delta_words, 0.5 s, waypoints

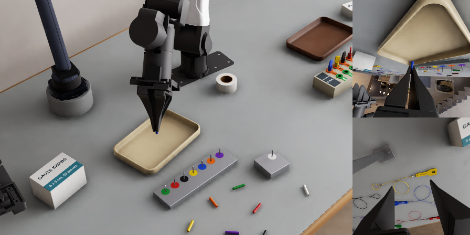R -348 722 620, -1 100 0, 84 1 54, 75. L -67 792 896, -11 73 -67, 99 0 -15, 4. Camera 846, -2 65 76, 100 3 0

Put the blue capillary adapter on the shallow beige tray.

L left 8 down 28 away 6 cw 6 close 4
